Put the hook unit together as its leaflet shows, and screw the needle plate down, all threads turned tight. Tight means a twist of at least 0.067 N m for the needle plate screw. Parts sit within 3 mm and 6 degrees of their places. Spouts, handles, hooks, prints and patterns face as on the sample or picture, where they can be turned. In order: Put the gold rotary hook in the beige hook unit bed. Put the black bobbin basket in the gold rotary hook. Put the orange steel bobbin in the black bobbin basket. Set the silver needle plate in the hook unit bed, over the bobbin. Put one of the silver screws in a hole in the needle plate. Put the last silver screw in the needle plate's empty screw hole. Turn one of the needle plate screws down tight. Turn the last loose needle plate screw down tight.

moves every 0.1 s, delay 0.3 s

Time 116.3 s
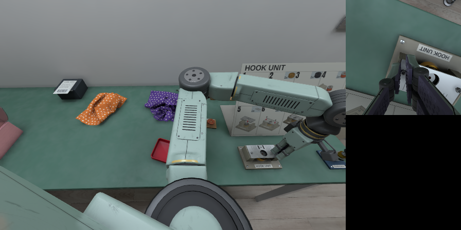C550 R600622299500600500403500476007e516570332 E522550

R497499502501559500500
R498499502500561500500e496493500
R498499503500560500500e497488499
R499499503500561500500
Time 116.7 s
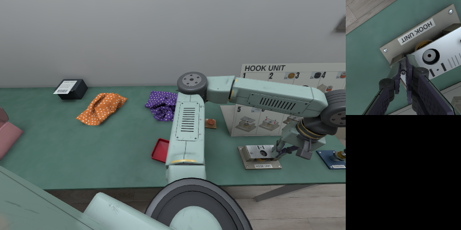C550 R599622300500600500419500559007e515574332 E522550

R500499503501547500500
R500499501500523500500
hold
R500499500500501500500
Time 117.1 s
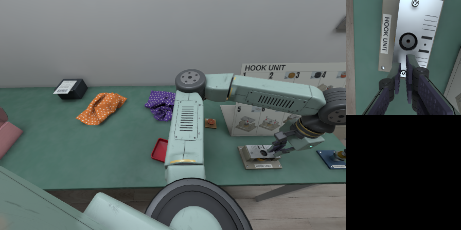C550 R598622301500600500495500600008e514572332 E522550

hold
hold
hold
hold
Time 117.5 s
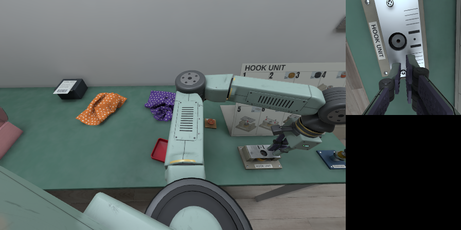C550 R598622301500600500515500599007e514573332 E522550

hold
hold
R500499500500500500510
R500499500500500500507
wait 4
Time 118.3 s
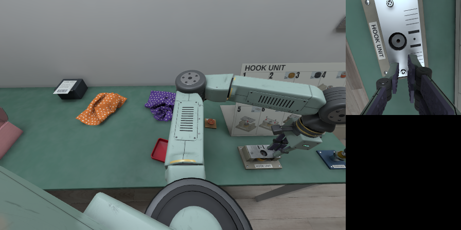C550 R598622301500600500516500599014e514573332 E522550

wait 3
R500501499
hold
R500500500
hold
R500499500
R500493500500499500500
R499487500500497500500
R498487500500489500500
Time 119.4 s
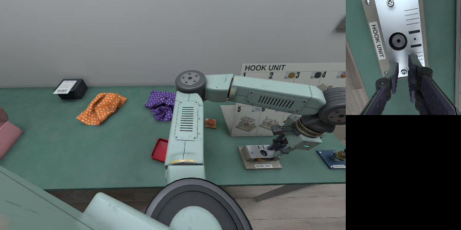C550 R598622301500600500516500599014e514573332 E522550

R497490500500479500500
R496494500500468500500
R494497500500460500500
R493500500500455500500
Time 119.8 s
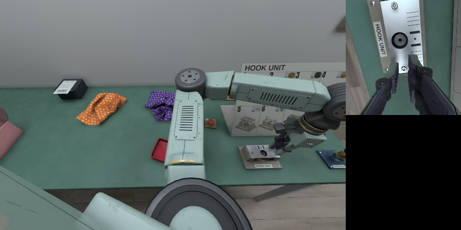C550 R598618301500600500508500600014e514570332 E522550

R493500501500453500500
R494500501500452500500
R494500500500453500500
R493500500500452500500
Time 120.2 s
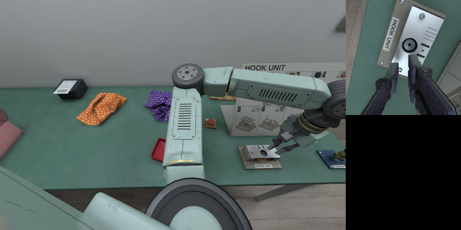C550 R595616301500600500455500590014e511567332 E522550

R493500500500453500500
R493500501500453500500
R493500500500453500500e491493499
R493500500500452500500e492491498
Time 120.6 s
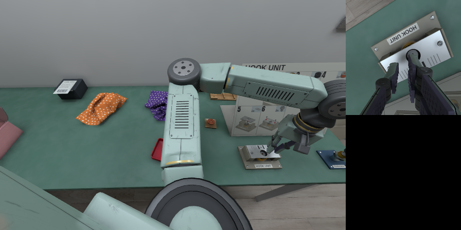C550 R593616301500600500408500539014e508562331 E522550

R494500500500453500500
R494500500500451500500
R493499500500452499500
R493500500500452499500
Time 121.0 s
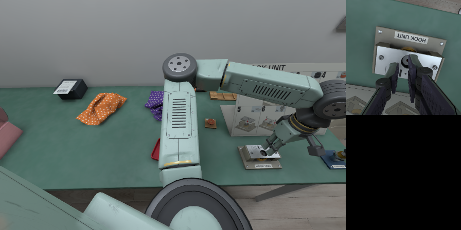C550 R590616301500600501404500472014e504558331 E522550

R493500501500452500500
R494500500499453500500e493490496
R494500500500453500500e493503501
R493500500500453500500e493502500
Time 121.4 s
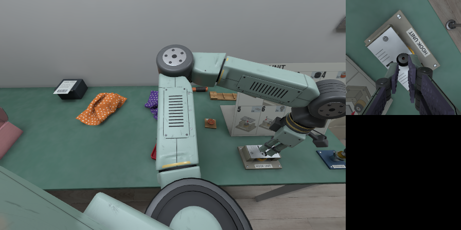C550 R587616302500600501446501416014e501552329 E522550

R493500500500452500500e492496498
R493500500500452500500e493502500
R493500500500452500500e493501500
R493500501500452500500e493503500
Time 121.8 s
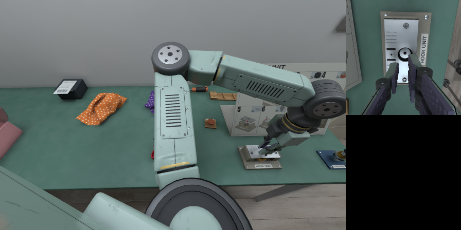C550 R584616302500600500512500401014e498550328 E522550

R493500500500452500500e493503500
R494500500500453500500e493497498
R494500500500453500500e493499499
R493500500500453500500e493503500
